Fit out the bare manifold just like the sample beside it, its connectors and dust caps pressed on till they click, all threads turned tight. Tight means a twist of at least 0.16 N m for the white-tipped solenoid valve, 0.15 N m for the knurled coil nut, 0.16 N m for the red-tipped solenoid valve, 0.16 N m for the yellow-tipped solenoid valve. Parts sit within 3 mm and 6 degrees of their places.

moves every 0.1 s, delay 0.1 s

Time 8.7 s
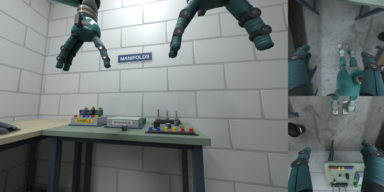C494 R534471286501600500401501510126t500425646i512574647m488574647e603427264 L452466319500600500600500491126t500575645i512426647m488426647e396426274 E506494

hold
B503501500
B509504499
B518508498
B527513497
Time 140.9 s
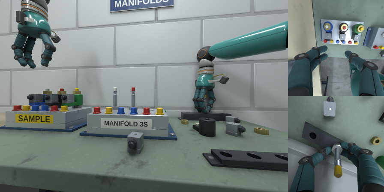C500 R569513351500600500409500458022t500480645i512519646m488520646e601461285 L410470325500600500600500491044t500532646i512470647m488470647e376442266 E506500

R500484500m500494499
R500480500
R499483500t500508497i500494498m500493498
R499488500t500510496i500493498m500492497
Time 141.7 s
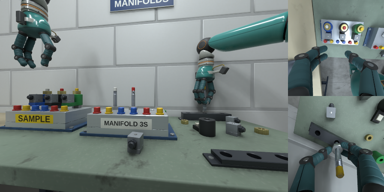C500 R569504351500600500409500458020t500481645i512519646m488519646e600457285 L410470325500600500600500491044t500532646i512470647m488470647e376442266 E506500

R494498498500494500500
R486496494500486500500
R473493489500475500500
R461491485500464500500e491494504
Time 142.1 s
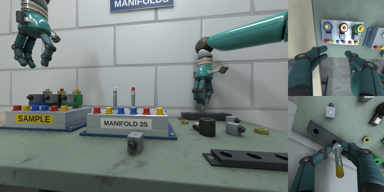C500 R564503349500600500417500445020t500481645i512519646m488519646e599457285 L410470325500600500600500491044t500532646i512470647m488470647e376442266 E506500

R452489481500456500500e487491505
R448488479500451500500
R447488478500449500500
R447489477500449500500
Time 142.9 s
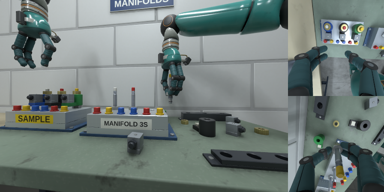C500 R520493331501600500545500411020t500481645i512519646m488519646e578452293 L410470325500600500600500491044t500532646i512470647m488470647e376442266 E506500

R469499487500471501500
R482507492500482500500
R492513497500491500500
R498515499
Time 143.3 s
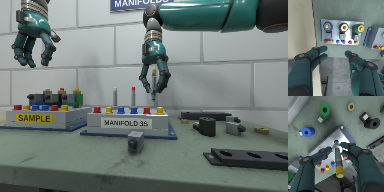C500 R508493327501600500576500435020t500481645i512519646m488519646e572453295 L410470325500600500600500491044t500532646i512470647m488470647e376442266 E506500

R501509500
R501502500
R500500500
hold
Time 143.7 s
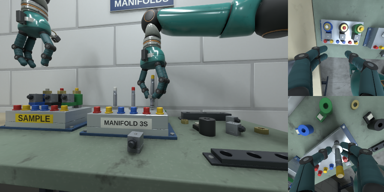C500 R508497326500600500576500435020t500481645i512519646m488519646e573454295 L410470325500600500600500491044t500532646i512470647m488470647e376442266 E506500

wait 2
R500503501498500499500
R500506502496500499500
R500509502497500499500
R500510501
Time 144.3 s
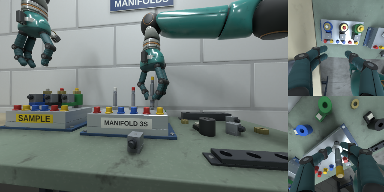C500 R508498327501600497576497435020t500481645i512519646m488519646e571455295 L410470325500600500600500491044t500532646i512470647m488470647e376442266 E506500

R500512500
R500513499
R500511500
R500507500
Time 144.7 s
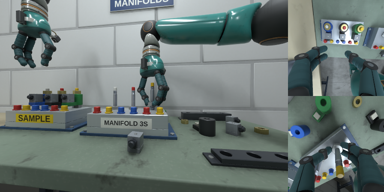C500 R508504327502600496576496435020t500481645i512519646m488519646e572459296 L410470325500600500600500491044t500532646i512470647m488470647e376442266 E506500

hold
hold
R501501501500515500500i500491497m500490497e500497500
R501501501500532500500t500512496i500490497m500489497
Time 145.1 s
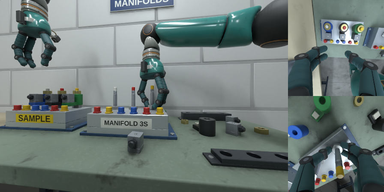C500 R508505327502600496574496433020t500481645i512519646m488520646e572459296 L410470325500600500600500491044t500532646i512470647m488470647e376442266 E506500

R502501501499544500500
R502501501499552500500e504496499
R502501501500556500500
R502501500500558500500
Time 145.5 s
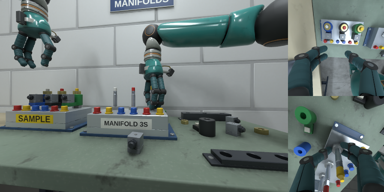C500 R508505327499600496515496401020t500482645i512518646m488520646e574458295 L410470325500600500600500491044t500532646i512470647m488470647e376442266 E506500

R502501500499558500500
R502501500499557500500e508495497
R502501499500557500500
R501501499500557500500
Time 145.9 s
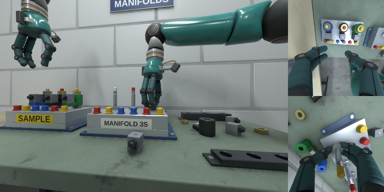C500 R509505327496600498443496418020t500482645i512519646m488520647e576457295 L410470325500600500600500491044t500532646i512470647m488470647e376442266 E506500

R501501499499557500500e503493498
R501501499499557500500
R500501499500557500500
R500501499500557500500e500493499
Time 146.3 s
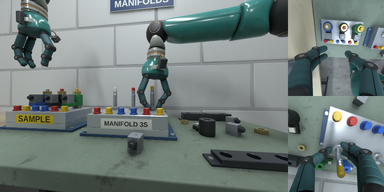C500 R509506326496600502400496500020t500482645i512519646m488520647e578454293 L410470325500600500600500491044t500532646i512470647m488470647e376442266 E506500

R500501499499557500500
R499501500499558500500
R499501500499558500500e494490499
R499501500500557500500
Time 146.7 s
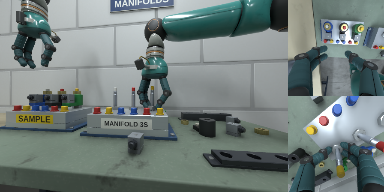C500 R509506325498600504427496569020t500482645i512518646m488519647e578452293 L410470325500600500600500491044t500532646i512470647m488470647e376442266 E506500

R499501501500557499500
R499501501499557500500
R499501501499557500500e493492499
R499501501500557500500
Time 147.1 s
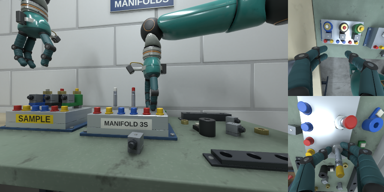C500 R508506325502600504505496600020t500481645i512518646m488519647e575448293 L410470325500600500600500491044t500532646i512470647m488470647e376442266 E506500

R499501502500557499500
R500501502499556500500t500509497i500493497m500492497
R500501502500548500500t500503499i500498499m500497499e496492498
R500501502500537500500t500499500i500501500m500501500
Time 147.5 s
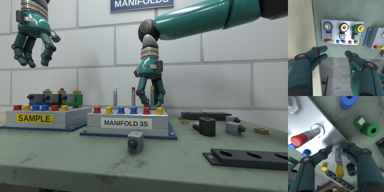C500 R507505326504600501578496562020t500481645i512518646m488519646e572445293 L410470325500600500600500491044t500532646i512470647m488470647e376442266 E506500

R500501501500521500500t500498500i500503500m500502500
R500501500500508500500t500497500i500504500m500503500
Rt500496500i500505500m500504500
Rt500494500m500504500
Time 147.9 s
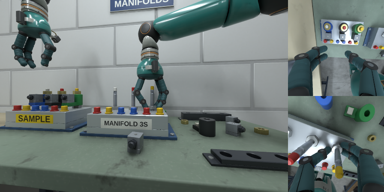C500 R507506326504600499595496531024t500479645i512520646m488521647e571443292 L410470325500600500600500491044t500532646i512470647m488470647e376442266 E506500

Rt500494500i500503500
R500500500500495500500t500494501m500501500
R500500499500482500500t500495501
R501500499500467500500
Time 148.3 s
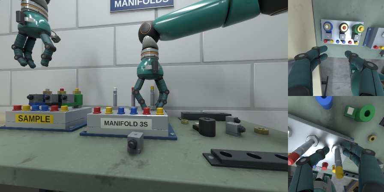C500 R507506326504600500593496537034t500473645i512524646m488525647e571444292 L410470325500600500600500491044t500532646i512470647m488470647e376442266 E506500

R501501499500455500500
R501501498500447500500e506504500
R502501498500444500500t500500501
R502501499500444500500
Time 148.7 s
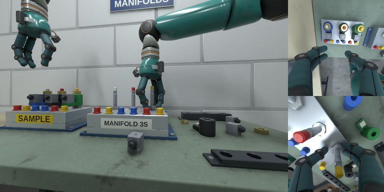C500 R508506325503600502547497588036t500471646i512525646m488525647e574447293 L410470325500600500600500491044t500532646i512470647m488470647e376442266 E506500

R502501500500443500500t500501500
R502501500500443500500t500501500e507507500
R502501501500444500500t500501500
R502501502500443500500t500501500e503506501
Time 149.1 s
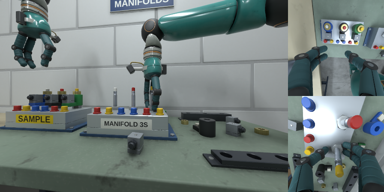C500 R508506325501600503475498597035t500473646i512525646m488525647e576449293 L410470325500600500600500491044t500532646i512470647m488470647e376442266 E506500

R502501502500443500500
R502501502500443500500
R501500502500443500500e502507501
R500500502500444500500
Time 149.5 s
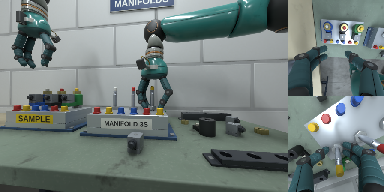C500 R509506326499600502410498544034t500474645i512525646m488525647e577453294 L410470325500600500600500491044t500532646i512470647m488470647e376442266 E506500

R500500502501444500500e499503501
R500500502501443500500
R499500501501443500500
R498501501500443499500
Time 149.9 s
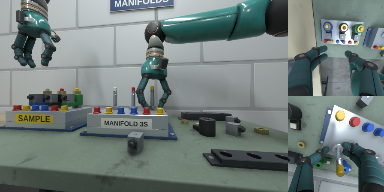C500 R509506327498600500412499452034t500474646i512525646m488525647e576456294 L410470325500600500600500491044t500532646i512470647m488470647e376442266 E506500

R498500501501444499500e495504502
R498500501501444500500
R499500500501443500500e498503501
R499500500501443500500
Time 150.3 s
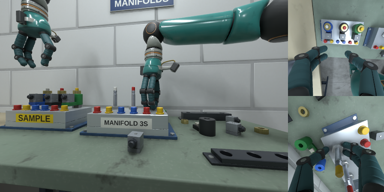C500 R509505327499600500468499405034t500474646i512525646m488525647e575457295 L410470325500600500600500491044t500532646i512470647m488470647e376442266 E506500

R499500499501443500500e498502501
R499501499501446500500t500505500i500496501m500495500
R499500499501454500500
R499500500500466500500t500505500i500496500m500495500
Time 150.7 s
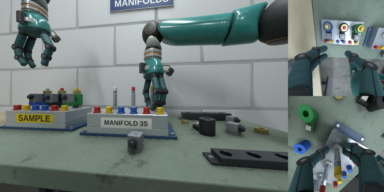C500 R508505327500600500557500418030t500476646i512523647m488523647e574459295 L410470325500600500600500491044t500532646i512470647m488470647e376442266 E506500

R500500500500482500500t500505500i500494500m500495500
Rt500505500i500494500m500495500e502498499
Rt500501500i500495500m500501500
R500500500500505500500t500502499i500499499m500498499
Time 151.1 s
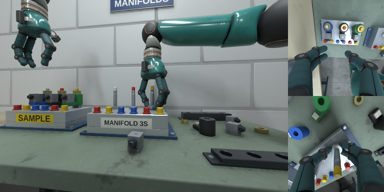C500 R508505327500600500575500433022t500480646i512519647m488520647e574459295 L410470325500600500600500491044t500532646i512470647m488470647e376442266 E506500

R500501500500518500500t500508497i500495498m500493498
R500500501500532500500t500512496i500493497m500490497
R500500501500545500500e501495499
R501500500499553500500
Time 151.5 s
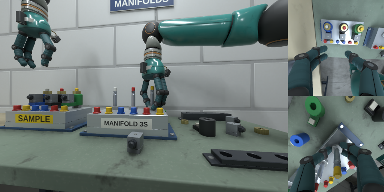C500 R508506327500600500547500412019t500482645i512517646m488520647e574458295 L410470325500600500600500491044t500532646i512470647m488470647e376442266 E506500

R501500500499556500500t500510496i500492497m500489496
R500500500500557500500e501495499
R500500500500557500500t500511496
R500500500500557500500t500512495i500491497m500487496
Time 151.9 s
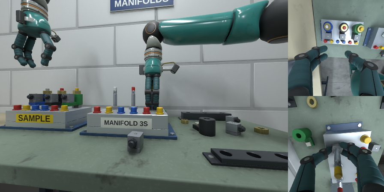C500 R509506327500600500466500406019t500482645i512517646m488520647e575456295 L410470325500600500600500491044t500532646i512470647m488470647e376442266 E506500

R500500501499557500500t500513495i500490497e500494499
R500500501499556500500
R500500501500557500500
R500500501500557500500
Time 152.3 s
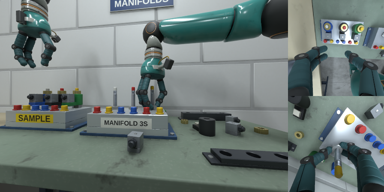C500 R509506326500600500411500454018t500482645i512517646m488520647e575455295 L410470325500600500600500491044t500532646i512470647m488470647e376442266 E506500

R500500501500557500500e500491499
R500500501500557500500
R500500501500557500500
R501500501499557500500
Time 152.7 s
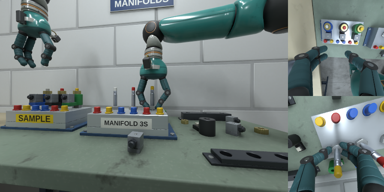C500 R509506325500600500411500546018t500482645i512517646m488519647e576452294 L410470325500600500600500491044t500532646i512470647m488470647e376442266 E506500

R501500501499558500500e499491498
R501500501500558500500
R501500501500557499500
R501500501499557500500
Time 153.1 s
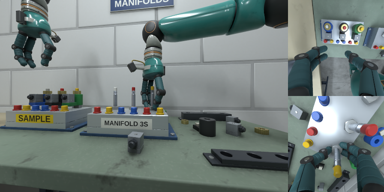C500 R508506325500600500477500597018t500482645i512517647m488519647e575449293 L410470325500600500600500491044t500532646i512470647m488470647e376442266 E506500

R501500501499557500500e498491498
R501500501500557500500
R501500501500557500500
R501500501499554500500t500509497i500494498m500492498
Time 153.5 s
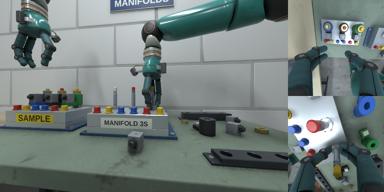C500 R508506326500600501558500581018t500482645i512516647m488519646e574446292 L410470325500600500600500491044t500532646i512470647m488470647e377442266 E506500

R501500501499547500500t500502499i500499499m500498499
R501500500500535500500t500499500i500501500m500501500e499493498
R501500500500518500500t500498500i500503500m500502500
Rt500497500i500504500m500504500
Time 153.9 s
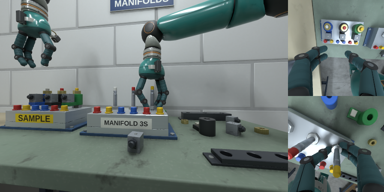C500 R508506326500600500593500536021t500480646i512517646m488520646e574444292 L410470325500600500600500491044t500532646i512470647m488470647e376442266 E506500

R500500500500501500500t500495500i500507500m500505500
Rt500494500i500506500m500505500
Rt500496500
R500500500500495500500
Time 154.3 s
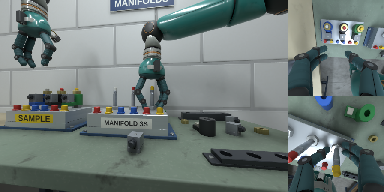C500 R508506326500600500595500531033t500474646i512524647m488525647e574443292 L410470325500600500600500491044t500532646i512470647m488470647e376442266 E506500

R500500499500482500500
R501501499500468500500m500499500
R501500499500455500500e502504501
R501500500500447500500
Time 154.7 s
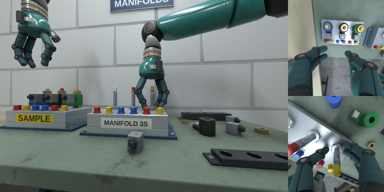C500 R508506326500600500579500562034t500473646i512525646m488525646e574445292 L410470325500600500600500491044t500532646i512470647m488470647e376441266 E506500

R500501500500444500500
R501501500500444500500
R501500500501443500500e503507501
R501500500501443500500
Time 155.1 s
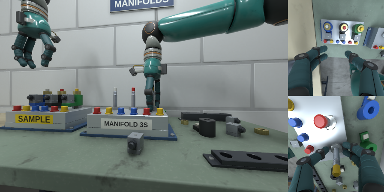C500 R508506326500600500507500600034t500473646i512525646m488525646e575449293 L410470325500600500600500491044t500532646i512470647m488470647e376442266 E506500

R501500500500443500500e501505501
R501500501500443500500
R501501501500444500500
R501501501500444500500e501505501
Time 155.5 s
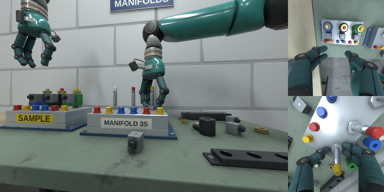C500 R509505326500600500437500577034t500474646i512525646m488525646e575451294 L410470325500600500600500491044t500532646i512470647m488470647e376442266 E506500

R501500501501443500500
R500500501501443500500
R500501501500443500500e500505501
R499500501500443500500
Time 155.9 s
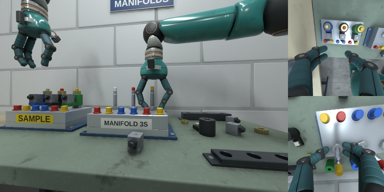C500 R509506326500600500400500503034t500474646i512525646m488525646e576454294 L410470325500600500600500491044t500532646i512470647m488470647e376442266 E506500

R499500501500444500500
R499500501500444500500e498503501
R500501501501443500500
R499500501501443501500
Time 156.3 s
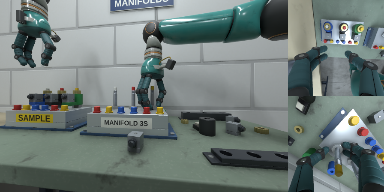C500 R509505327500600500432500427034t500474646i512525646m488525646e575456295 L410470325500600500600500491044t500532646i512470647m488470647e376442266 E506500

R499500500500443500500e498503501
R499501500500443500500
R498500500501443500500
R499500500501446500500t500505500i500495500m500495500
